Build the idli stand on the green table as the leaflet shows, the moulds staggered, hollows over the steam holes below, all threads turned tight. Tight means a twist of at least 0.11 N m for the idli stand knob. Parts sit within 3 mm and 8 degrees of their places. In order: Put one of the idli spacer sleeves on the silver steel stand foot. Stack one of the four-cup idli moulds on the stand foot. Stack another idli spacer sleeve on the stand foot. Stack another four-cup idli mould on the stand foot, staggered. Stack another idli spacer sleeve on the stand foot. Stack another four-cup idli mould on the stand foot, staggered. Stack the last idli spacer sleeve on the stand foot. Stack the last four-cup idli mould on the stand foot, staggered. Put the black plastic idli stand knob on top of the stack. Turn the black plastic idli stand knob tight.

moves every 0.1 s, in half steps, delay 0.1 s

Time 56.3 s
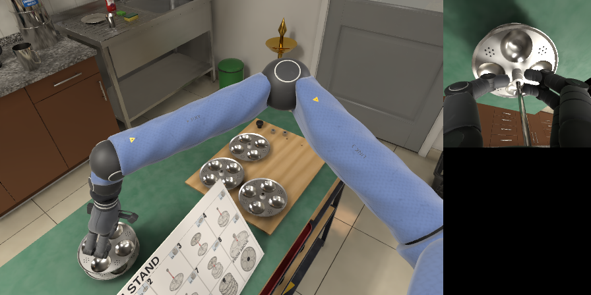C543 R406703371473596492484488402026t500474659i515522660m485523660e533593403

Ri500502500
hold
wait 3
R528482493
R557468490
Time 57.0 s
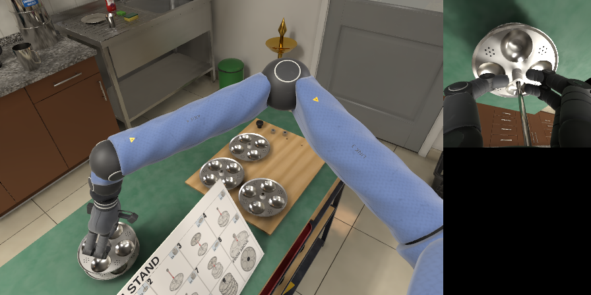C543 R406702371473596492484488402028t500474659i515524660m485525660e533593403

R583458504502504502500
R592464520504508503500e586476539
R591478548506514503500e592484542
R580494570505518505500e590494542
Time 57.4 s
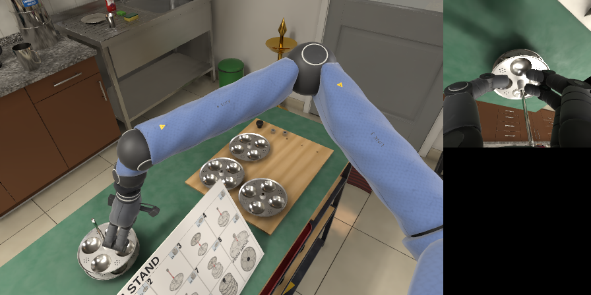C543 R423695374471595495481489403028t500474659i515525660m485525660e547588409

R576504582505520505500
R576506584507520505500
R576504584507520505500
R576502584507520507500e590508531
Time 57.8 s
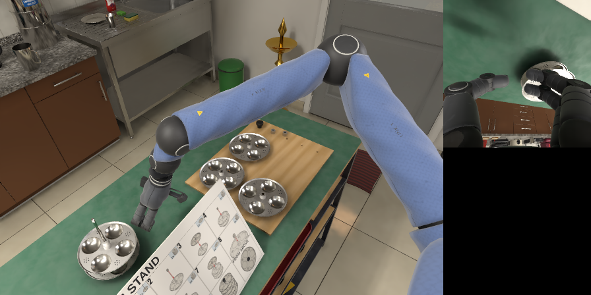C543 R439696392466594504467492406028t500474659i515525660m485525660e567588418

R576502584507522507500e589504525
R576502582509522506500
R574504581509522506500
R574504583509520508500e588520521
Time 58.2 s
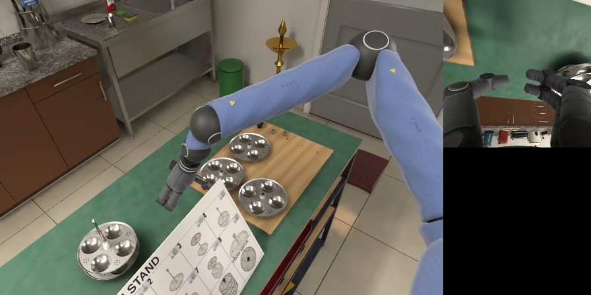C543 R455697410463592514453495412028t500474659i515525660m485525660e586589424

R574506583507520507500e586518516
R574504583507522505500e583516514
R574504583502522500500e573518510
R572504583496522497500e566520508
